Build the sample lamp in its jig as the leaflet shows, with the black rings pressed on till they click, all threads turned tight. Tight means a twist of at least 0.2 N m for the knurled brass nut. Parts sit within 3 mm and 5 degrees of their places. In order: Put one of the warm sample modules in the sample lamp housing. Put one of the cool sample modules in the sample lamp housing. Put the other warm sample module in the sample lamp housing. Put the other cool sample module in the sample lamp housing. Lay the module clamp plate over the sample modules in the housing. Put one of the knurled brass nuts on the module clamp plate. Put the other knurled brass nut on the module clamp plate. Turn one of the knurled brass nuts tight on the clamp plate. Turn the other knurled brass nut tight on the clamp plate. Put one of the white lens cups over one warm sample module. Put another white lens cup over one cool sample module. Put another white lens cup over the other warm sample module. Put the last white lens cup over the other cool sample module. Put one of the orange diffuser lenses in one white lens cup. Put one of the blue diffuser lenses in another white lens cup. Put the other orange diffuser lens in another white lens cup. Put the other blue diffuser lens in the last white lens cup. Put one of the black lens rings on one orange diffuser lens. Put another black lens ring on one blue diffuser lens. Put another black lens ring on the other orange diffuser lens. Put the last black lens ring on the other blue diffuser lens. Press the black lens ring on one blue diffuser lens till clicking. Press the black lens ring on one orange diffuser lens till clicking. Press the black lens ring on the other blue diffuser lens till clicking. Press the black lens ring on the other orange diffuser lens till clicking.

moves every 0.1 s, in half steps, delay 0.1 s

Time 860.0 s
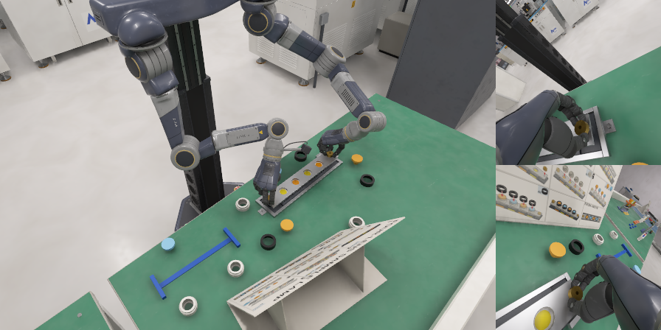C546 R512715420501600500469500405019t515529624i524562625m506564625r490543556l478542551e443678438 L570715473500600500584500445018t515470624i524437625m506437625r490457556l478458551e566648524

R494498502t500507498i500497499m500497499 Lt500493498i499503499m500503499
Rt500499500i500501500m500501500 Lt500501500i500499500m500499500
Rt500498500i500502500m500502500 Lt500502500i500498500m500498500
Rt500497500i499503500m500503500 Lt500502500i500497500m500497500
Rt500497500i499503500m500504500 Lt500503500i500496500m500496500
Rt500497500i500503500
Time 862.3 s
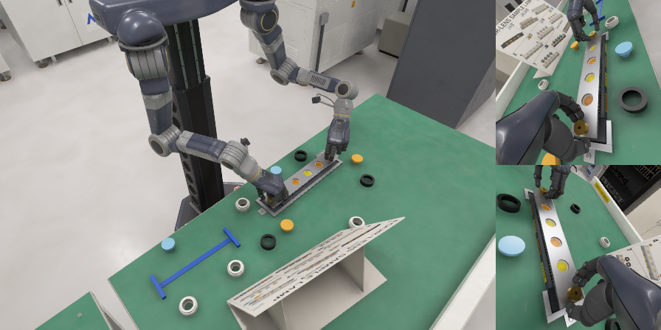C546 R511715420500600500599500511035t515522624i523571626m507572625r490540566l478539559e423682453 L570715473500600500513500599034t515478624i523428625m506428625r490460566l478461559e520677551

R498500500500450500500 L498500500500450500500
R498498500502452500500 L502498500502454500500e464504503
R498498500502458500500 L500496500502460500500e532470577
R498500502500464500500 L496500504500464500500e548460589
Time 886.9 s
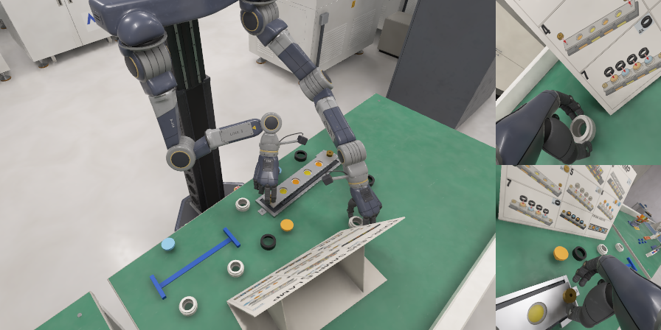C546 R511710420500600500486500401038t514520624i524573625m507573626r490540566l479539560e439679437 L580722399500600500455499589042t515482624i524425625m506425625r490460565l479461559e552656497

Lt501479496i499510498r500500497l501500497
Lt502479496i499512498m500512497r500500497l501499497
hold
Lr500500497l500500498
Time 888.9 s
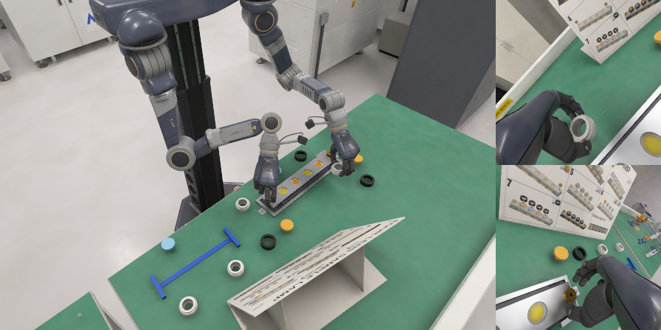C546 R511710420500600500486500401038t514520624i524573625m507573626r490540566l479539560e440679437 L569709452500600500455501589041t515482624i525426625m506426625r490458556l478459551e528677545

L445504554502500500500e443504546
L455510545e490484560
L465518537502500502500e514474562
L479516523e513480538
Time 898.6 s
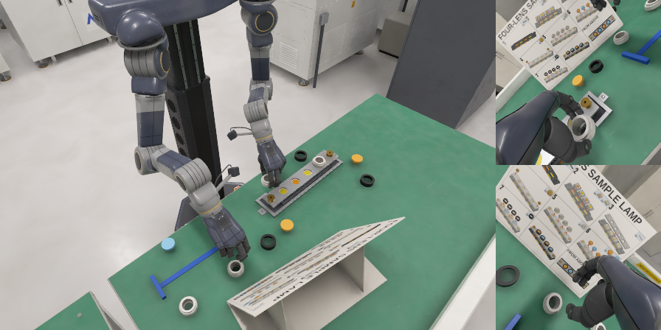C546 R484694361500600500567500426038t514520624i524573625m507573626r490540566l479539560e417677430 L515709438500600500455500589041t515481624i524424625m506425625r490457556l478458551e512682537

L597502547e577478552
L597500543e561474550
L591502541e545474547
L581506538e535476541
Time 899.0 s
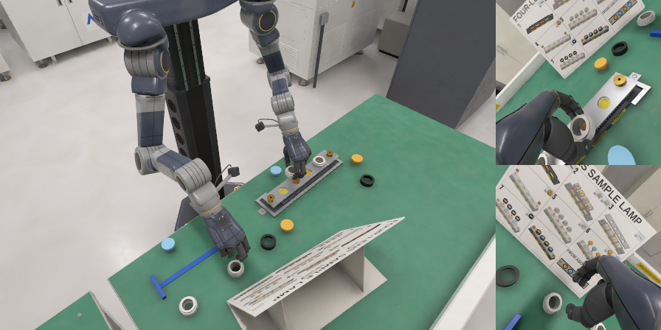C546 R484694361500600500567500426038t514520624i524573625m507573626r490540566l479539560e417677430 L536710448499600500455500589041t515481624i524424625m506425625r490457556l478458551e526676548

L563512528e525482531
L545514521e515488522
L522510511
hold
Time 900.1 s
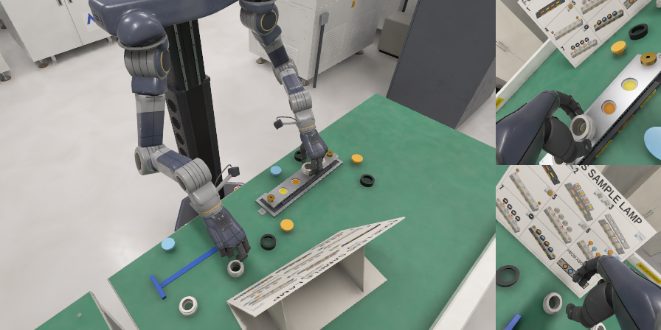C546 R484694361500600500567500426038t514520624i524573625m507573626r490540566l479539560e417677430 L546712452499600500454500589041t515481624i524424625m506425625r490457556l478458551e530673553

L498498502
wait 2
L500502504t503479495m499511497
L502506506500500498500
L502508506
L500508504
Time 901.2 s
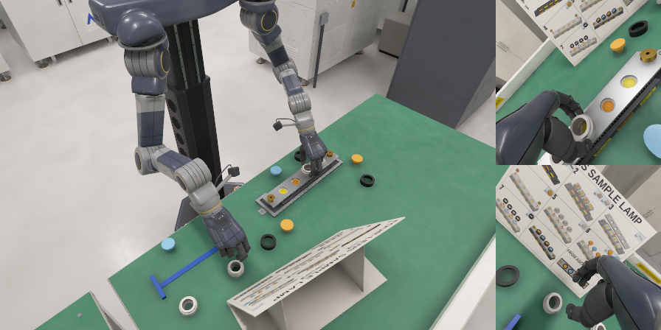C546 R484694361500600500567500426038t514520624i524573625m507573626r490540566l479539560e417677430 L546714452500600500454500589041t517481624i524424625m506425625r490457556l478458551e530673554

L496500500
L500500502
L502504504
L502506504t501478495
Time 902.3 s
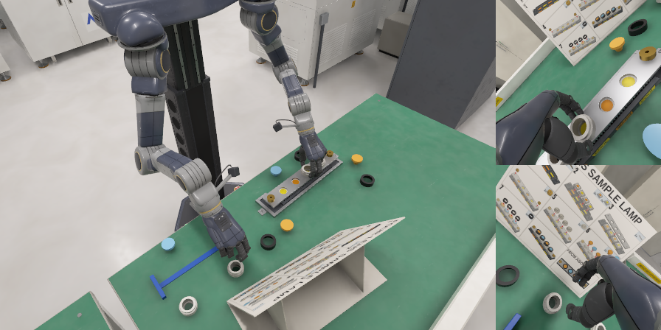C546 R484694361500600500567500426038t514520624i524573625m507573626r490540566l479539560e417677430 L547716452500600500454500589045t516484624i524423625m506424625r490457556l478458551e530673554

Lt500505500i500495500m500495500r500501502l500501501
Lt499504500i500495500m500495500r500503503l501503503
Li500497500r500502506l500501504
Li500500501m501499500r500501504l500501503
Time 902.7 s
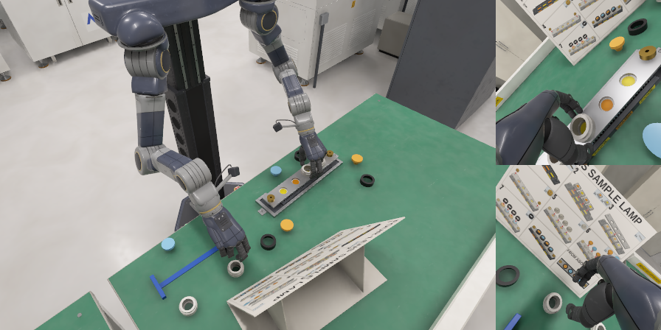C546 R484694361500600500567500426038t514520624i524573625m507573626r490540566l479539560e417677430 L547716453500600500454500589055t516488624i524417625m506418625r490460559l478460553e530673554

Li500501500l501501506
R498510502t501491500i500509500m500509499 L498488502t499502500i500499500m500498500r500500502
R500530502t501489500i500512500m500511499 L498470502m500498500
R500550502 L500452502r500500502
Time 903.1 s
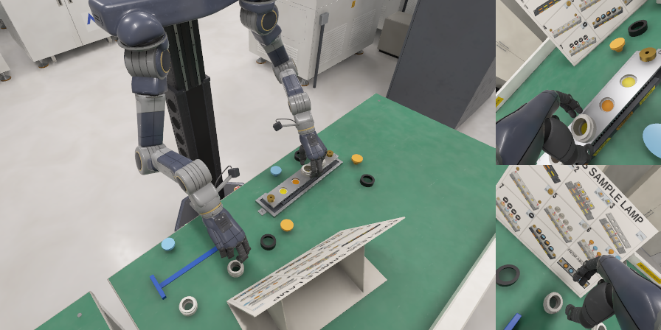C546 R484697361500600500567500426051t515514624i524580625m507581625r490540566l479539560e418678431 L547713453500600500454500589057t515489624i524417625m506417625r490459563l479461559e530673554

R500562500m500504500 L504438504t500501500r500500502
R498564502 L524440511r500500502
R498556502 L555452524r500500502
R500536502 L577470534
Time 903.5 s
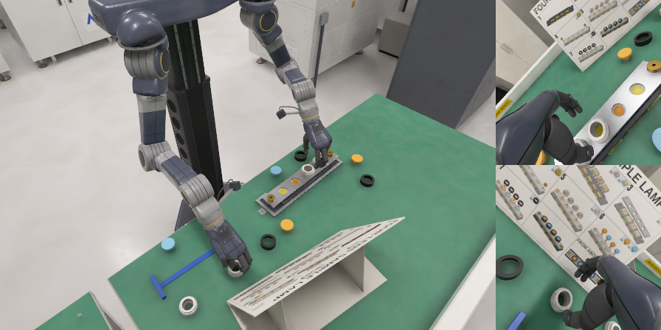C546 R484711361500600501567500426060t515510624i524584625m507584625r490540566l479539560e418680437 L553701455500600500455500589058t515490624i524416625m506416625r490460565l479461559e534671554

R500514502 L587484538
L589494540
L587498540
L581500536
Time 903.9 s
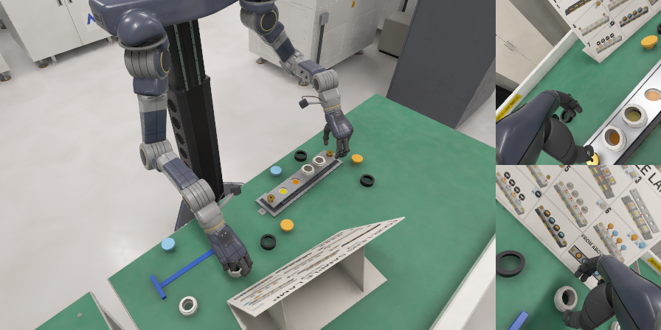C546 R484713361500600500567500426060t515510624i524584625m507584625r490540566l479539560e419680438 L572699463500600500455500589058t515490624i524416625m506416625r490460566l479461559e540665560

L573504532
L561508526
L545514521
L526512513
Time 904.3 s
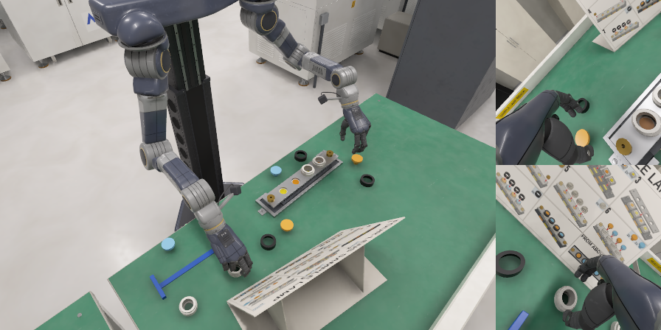C546 R484713361500600500567500426060t515510624i524584625m507584625r490540566l479539560e419680438 L586701469500600500455500589058t515490624i524416625m506416625r490460566l479461559e543662562

L510504506
hold
hold
hold
hold
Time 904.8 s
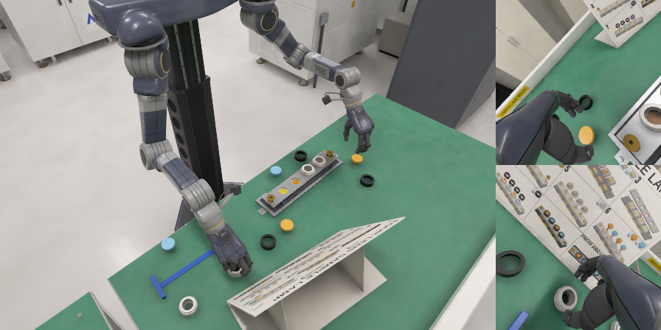C546 R484713361500600500567500426060t515510624i524584625m507584625r490540566l479539560e419680438 L588701470500600500454500589058t515490624i524416625m506416625r490460566l479461559e543662562

hold
R498500500
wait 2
R496510500
R494524498
R494530498
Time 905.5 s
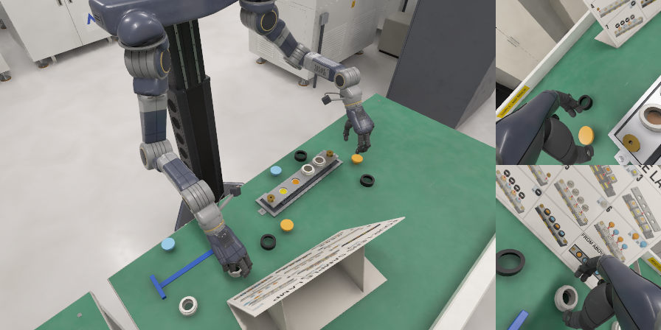C546 R483716361500600500567500426060t515510624i524584625m507584625r490540566l479539560e419680439 L588701470500600500454500589058t515490624i524416625m506416625r490460566l479461559e543662562

R496530500t500503500i500497500m500497500
R498526502t500507500
R498520502t500502500
R498512502t500507500i500496500m499497500l500500499
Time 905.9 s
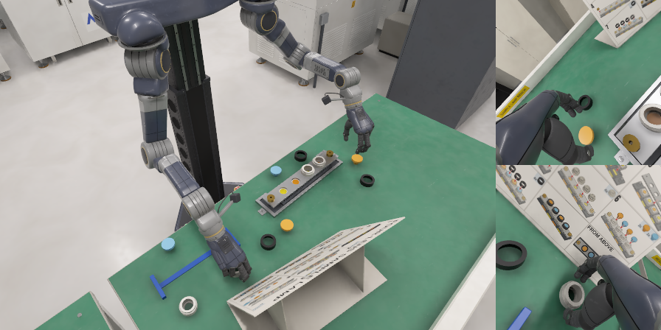C546 R483721361500600500567500426053t516514624i524582625m507582625r490540566l479539560e419680441 L588701470500600500454500589058t515490624i524416625m506416625r490460566l479461559e543662562

Rt499498500i500500501m499500500l501500500
hold
R500498500t500503500i500496500m500496500
hold
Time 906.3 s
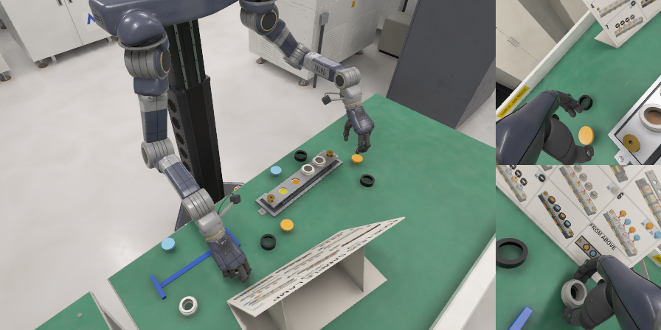C546 R483722361500600500567500426052t515514624i524580626m506581625r490540566l479539559e419681441 L588701470500600500454500589058t515490624i524416625m506416625r490460566l479461559e543662562

Ri500495499
Rt500504500i500495500m500496500
Rt500499500i499500500m500495500
Rt500502500i500499500m500499500
Rt501512498i499496499m500497499r500500498l500500498
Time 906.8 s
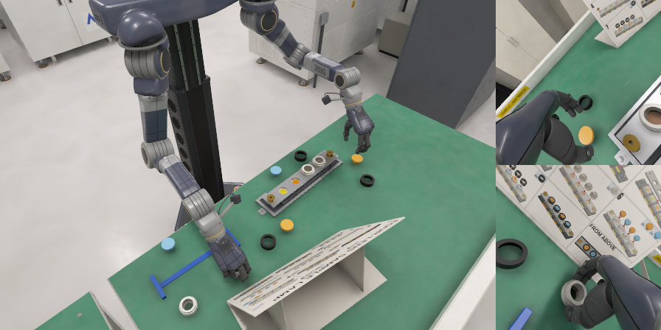C546 R483722361500600500567500426045t515516624i524576625m506575625r490540566l479539559e419680441 L588701470500600500454500589058t515490624i524416625m506416625r490460566l479461559e543662562

Rt501521496i499491499m500494498r500500497
Rt501522495i499490498m500491497l500500497
Rt501521495i499488498m500489497r500500497
Rr500500497l501501497
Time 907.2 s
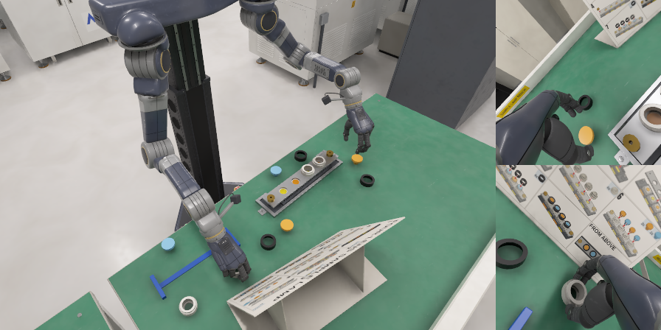C546 R483722361500600500567500426041t515519624i524576625m506576625r490540563l479539556e419680441 L588701470500600500454500589058t515490624i524416625m506416625r490460566l479461559e543662562

Ri499488498r500500497
Rr500500497l500501498
R498496500r500500497l500500498
R498478500
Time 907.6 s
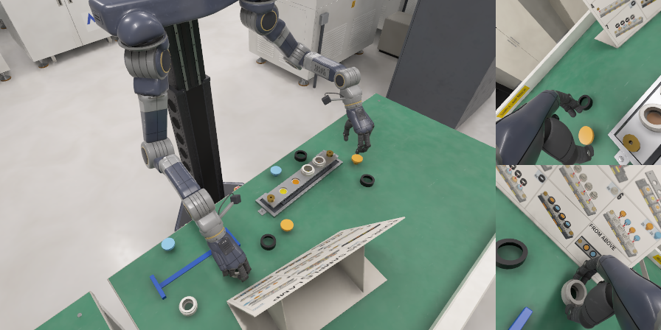C546 R483722361500600500567500426041t515519624i524576625m506575625r491540559l479540553e419680441 L588701470500600500454500589058t515490624i524416625m506416625r490460566l479461559e543662562

R498458504r500501498l500501498e494496488
R504444514
R515438526 L498500502
R531452551r499501499l500501499
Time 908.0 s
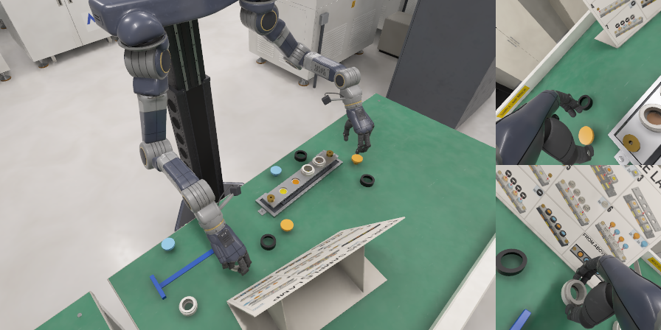C546 R485711363500600500567500426041t515519624i524576625m506575625r491541557l479541552e418680439 L588701470500600500454500589058t515490624i524416625m506416625r490460566l479461559e543662562

R546472575
R552486587
R554492589r500502499
R552496587
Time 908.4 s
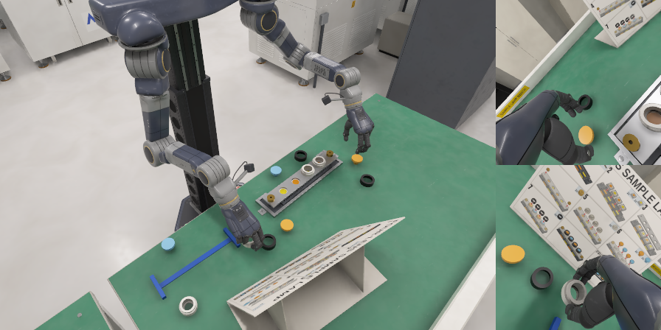C546 R496706381500600500567500426041t515519624i524576625m506575625r490542556l478542551e421682446 L588702470500600500454500589058t515490624i524416625m506416625r490460566l479461559e543662562

R552500587500500500500
R552500587
R552500587
R552500589e507496478
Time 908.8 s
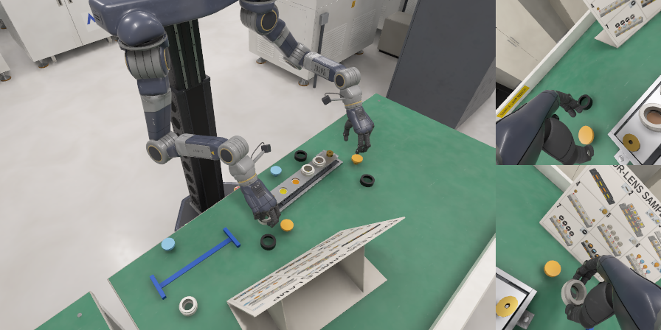C546 R508706400500600500567500426041t515519624i524576625m506575625r490543556l478542551e423682448 L588702470500600500454500589058t515490624i524416625m506416625r490460566l479461559e543662562

R552500587
R552500585
R552500587
R552500587
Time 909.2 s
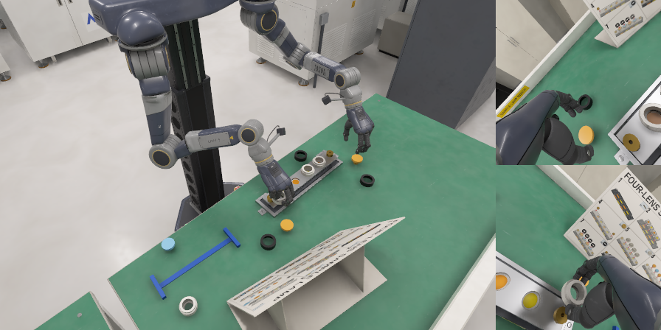C546 R521707419500600499567500426041t515519624i524576625m506575625r490543556l478542551e428680440 L588702470500600500454500589058t515490624i524416625m506416625r490460566l479461559e543662562

R552504587
R548508579
R540514567
R527520549
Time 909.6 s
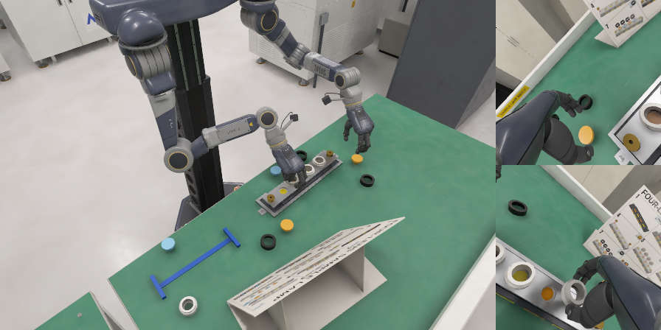C546 R532709437500600499567500425041t515519624i524576625m506575625r490543556l478542551e441677434 L588702470500600500454500589058t515490624i524416625m506416625r490460566l479461559e543662562

R517524534
R508516516
hold
hold
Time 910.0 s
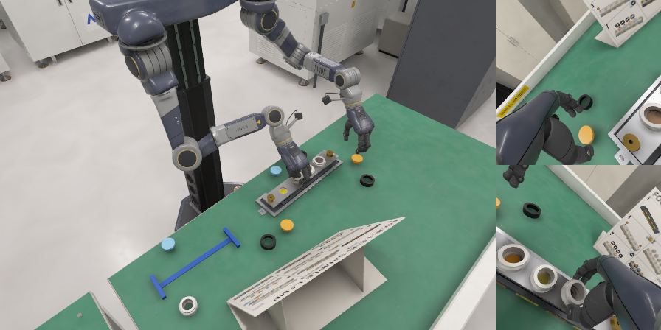C546 R535712441500600500567500426041t515519624i524576625m506575625r490543556l478542551e444677434 L588702470500600500454500589058t515490624i524416625m506416625r490460566l479461559e543662562

R496498500t502521495
hold
hold
R498504502
R496508504
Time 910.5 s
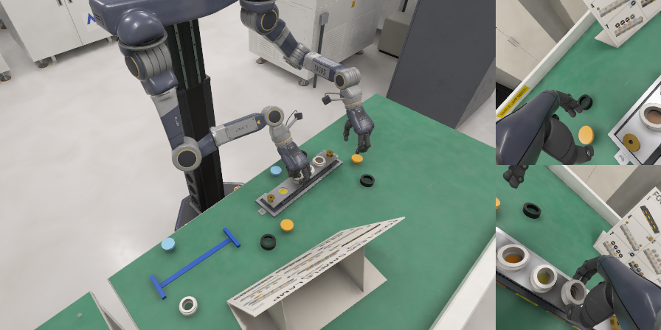C546 R535713441500600500567500426041t515519624i524576625m506575625r490543556l478542551e444677435 L588702470500600500454500589058t515490624i524416625m506416625r490460566l479461559e543662562

R496508504
R498506502
R496504498
R492502496e496500494
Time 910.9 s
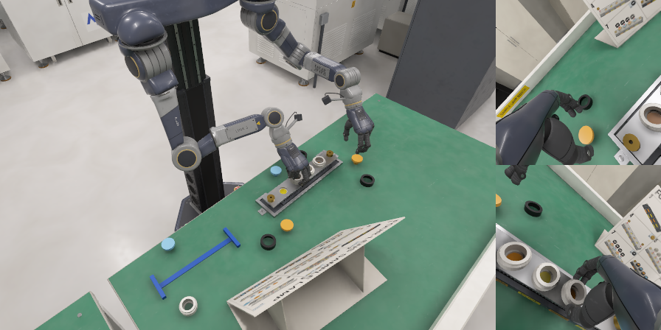C546 R534714442500600500567500426041t516519624i524576625m506575625r490543556l478542551e443677435 L588702470500600500454500589058t515490624i524416625m506416625r490460566l479461559e543662562

R492502494
R492502494
R496504500
R500502502
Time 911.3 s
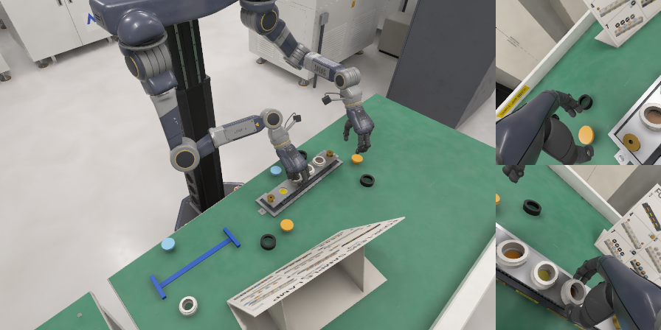C546 R534715441500600500567500426041t517519624i524576625m506575625r490543556l478542551e442677435 L588702470500600500454500589058t515490624i524416625m506416625r490460566l479461559e543662562

R500504502
R498504502
R498502502
hold
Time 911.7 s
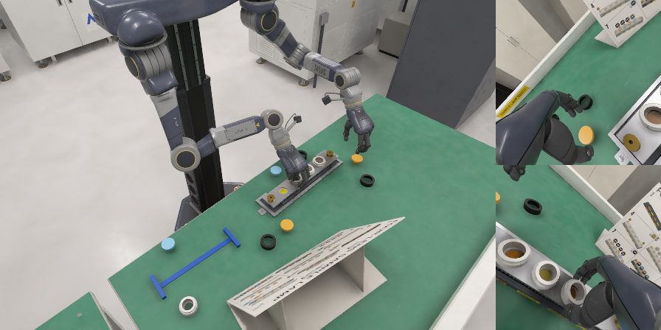C546 R534716441500600500567500426043t516518624i524576625m506576625r490543556l478542551e442677435 L588702470500600500454500589058t515490624i524416625m506416625r490460566l479461559e543662562

hold
Rt500516497i499491499m500492498
Rt500505500i500497500m500497500
Rt500499500i500501500m500501500
Rt500498500i500502500m500502500
Rt500497500i500503500m500503500
Rt500496500i500504500m500504500
Rt500495500i500505500m500505500r500498504l500498504
Ri500502500m500503500l500499503
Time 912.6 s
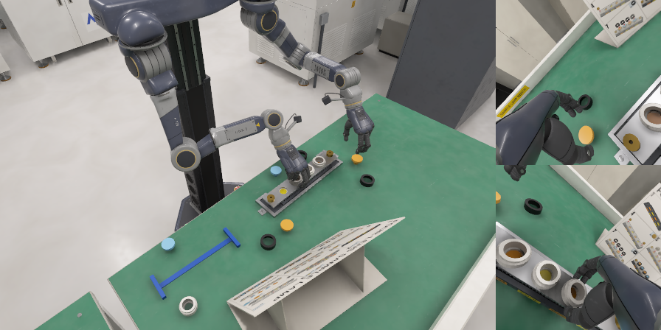C546 R534716441500600500567500426051t516514624i524580625m506580625r490543556l478542551e442677435 L588702470500600500454500589058t515490624i524416625m506416625r490460566l479461559e543662562

Rt499498500r500498507l501498506
Rr500500504l500500503
R498496500t499498500i500502500m500502500r500500504l500500503
R496480500l500500502
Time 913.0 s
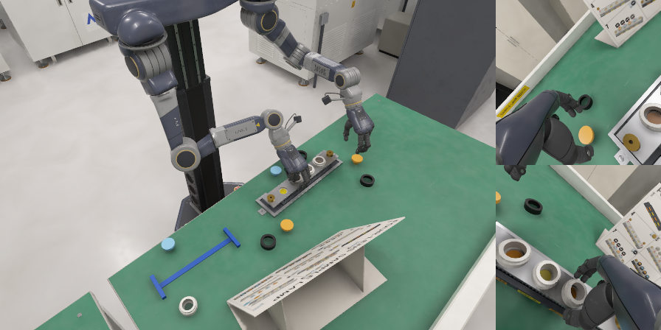C546 R534716441500600500567500426055t515512624i524582625m506582625r490541563l478540557e443677435 L588702470500600500454500589058t515490624i524416625m506416625r490460566l479461559e543662562

R492464494r500500502
R471468475r500500502
R449484453l501500501
R432494440r500499501
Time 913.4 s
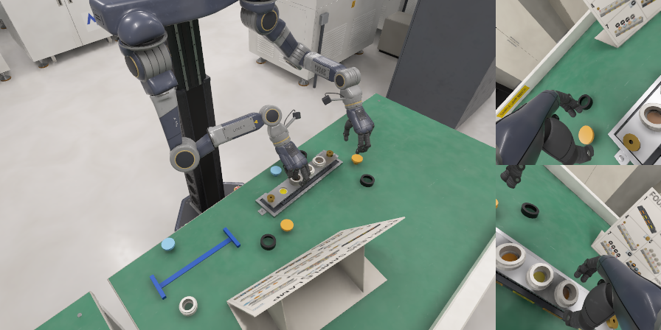C546 R530710438500600500567500426058t515510624i524584625m506584625r490541565l478540558e436679437 L588702470500600500454500589058t515490624i524416625m506416625r490460566l479461559e543662562

R428498432t500499500m500501500
R430498426l500499501
R434498422
R436500420
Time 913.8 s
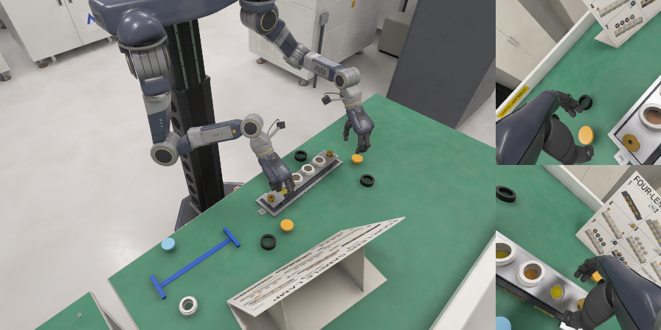C546 R515709422500600500567500426059t515509624i524584625m506584625r490540566l479539560e422683454 L588701470500600500454500589058t515490624i524416625m506416625r490460566l479461559e543662562

R438500420
R438500418
R438500418
R440500418
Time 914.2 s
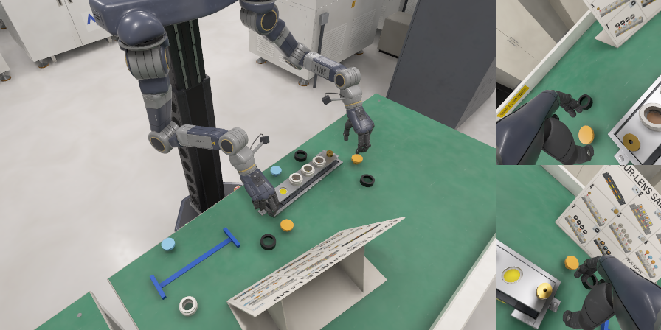C546 R502710404500600500567500426060t515509624i524584625m506584625r490540566l479539560e421682464 L588702470500600500454500589058t515490624i524416625m506416625r490460566l479461559e543662562

R440498418
R440498418
R440500418
R440500418
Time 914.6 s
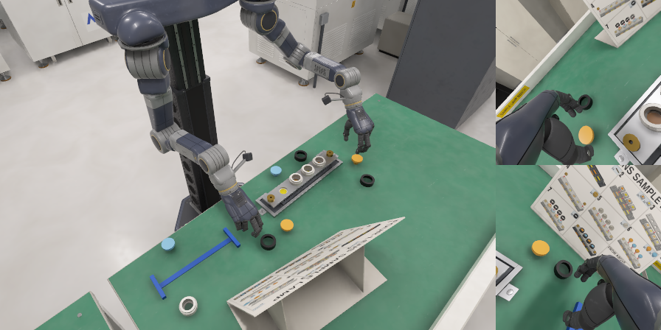C546 R489710385500600500567500426060t515509624i524584625m506584625r490540566l479539560e422683459 L588702470500600500454500589058t515490624i524416625m506416625r490460566l479461559e543662562

R438498418
R438498418e487496446
R440500418
R440500418
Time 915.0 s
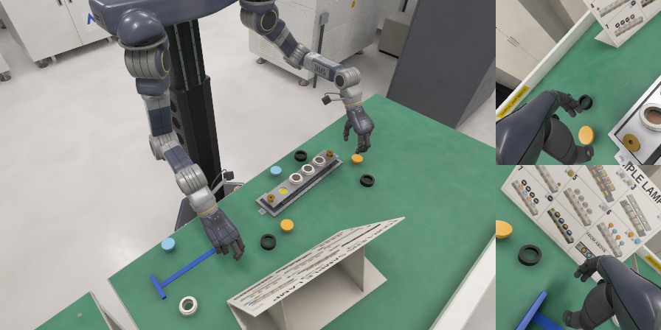C546 R475710367500600500567500426060t515509624i524584625m506584625r490540566l479539560e420682447 L588702470500600500454500589058t515490624i524416625m506416625r490460566l479461559e543662562

R442500420
R440500420
R440500420
R446502425
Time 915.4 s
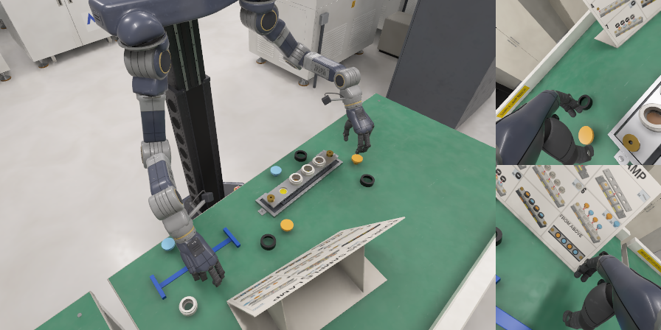C546 R462710349500600501567500426060t515509624i524584625m506584625r490540566l479539560e416678434 L588702470500600500454500589058t515490624i524416625m506416625r490460566l479461559e543662562

R452506435
R463510451
R473512467e487486474
R486508484
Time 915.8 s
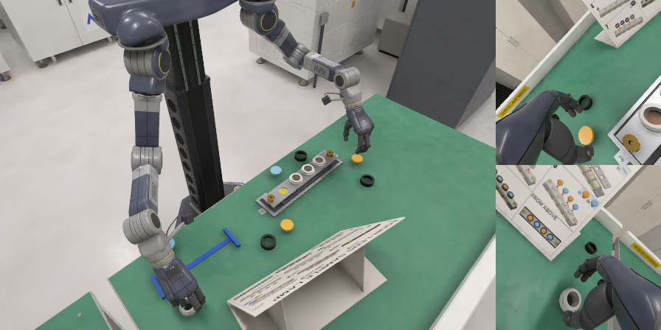C546 R453712335500600501567500426060t515509624i524584625m506584625r490540566l479539560e413674425 L588701470500600500454500589058t515490624i524416625m506416625r490460566l479461559e543662562

hold
hold
hold
hold
